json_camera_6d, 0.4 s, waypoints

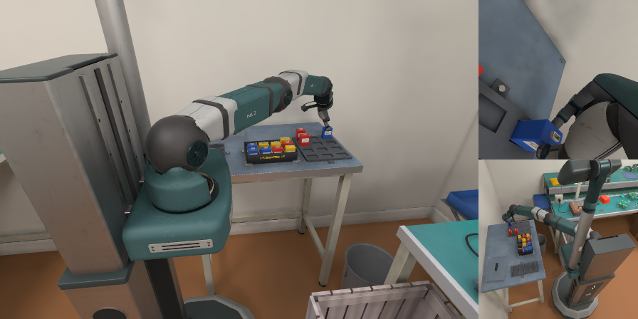R 401 -149 1122, 37 86 35, 19 -45 87, 12, tips 16 27 124, 15 65 125, 6 43 71. Base. Camera 497, -3 -87 -49
{"arm": {"position": [0.401, -0.149, 1.122], "rotation": [-0.907, 0.258, 0.333, 0.194, -0.445, 0.874], "gripper": 0.012, "thumb": [0.016, 0.027, 0.124], "index": [0.015, 0.065, 0.125], "middle": [0.006, 0.043, 0.071]}, "base": [0.000, 0.000, 0.000]}

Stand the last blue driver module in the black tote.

{"arm": {"position": [0.391, -0.192, 1.091], "rotation": [-0.907, 0.258, 0.333, 0.194, -0.446, 0.874], "gripper": 0.000, "thumb": [0.015, 0.034, 0.123], "index": [0.016, 0.059, 0.123], "middle": [0.006, 0.043, 0.067]}, "base": [0.000, 0.000, 0.000]}
